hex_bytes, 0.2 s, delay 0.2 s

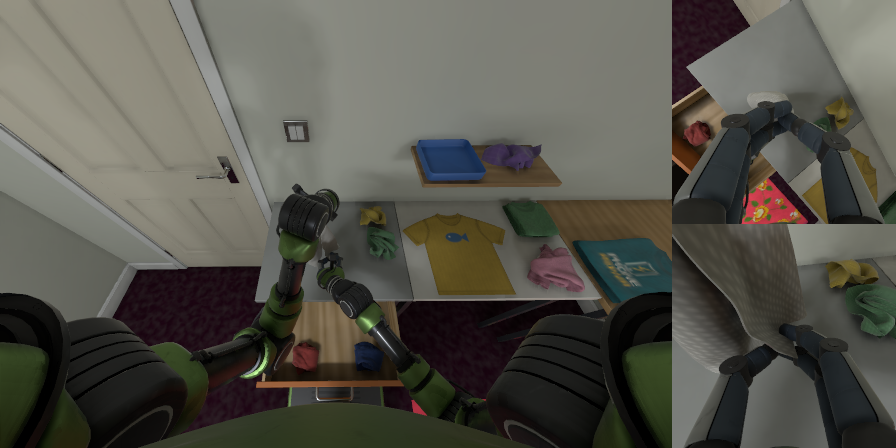R -19 750 372, -2 52 86, 100 0 2, 0, tips 0 0 143, 12 3 146, -12 -2 145. L -55 527 389, -18 91 38, 64 -19 75, 0, tips 0 2 143, 12 0 145, -12 0 145. Base. Head 0 55. Camera 1671, 0 82 57, 100 0 0

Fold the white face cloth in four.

8DC7FD77A800800800FFF80080080080080080080080080086483570F800800800FFF800800800800800800800800800800800800800800
